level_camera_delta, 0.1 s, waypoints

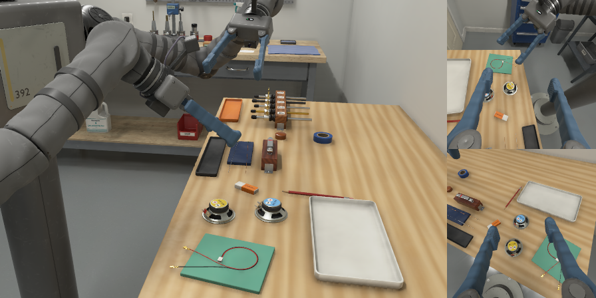R -3 286 771, 70 65 28, 41 -5 -91, 89. L 22 201 936, -33 56 -76, -92 -3 38, 107. Camera 516, 0 39 92, 100 -1 0

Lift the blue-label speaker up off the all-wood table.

R536550521498506511493 L522528507501523500496
